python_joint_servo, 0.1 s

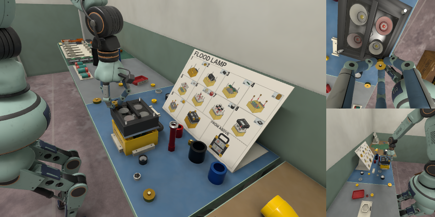R joints 46 15 120 11 40 137, 270 -287 139, 0 1 -100, -98 18 0, 20, tips 0 -18 146, 16 7 146, -15 11 146. Torso joints 255. Base. Camera 124 -820 459, 46 71 -53, 85 -52 5
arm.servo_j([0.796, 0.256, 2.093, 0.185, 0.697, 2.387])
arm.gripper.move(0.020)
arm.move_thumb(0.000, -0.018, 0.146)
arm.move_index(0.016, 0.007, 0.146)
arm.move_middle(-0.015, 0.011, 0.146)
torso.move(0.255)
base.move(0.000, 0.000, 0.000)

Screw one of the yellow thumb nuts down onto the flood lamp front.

arm.servo_j([0.796, 0.253, 2.093, 0.184, 0.701, 2.390])
arm.gripper.move(0.006)
arm.move_thumb(0.000, -0.018, 0.145)
arm.move_index(0.015, 0.007, 0.145)
arm.move_middle(-0.014, 0.010, 0.146)
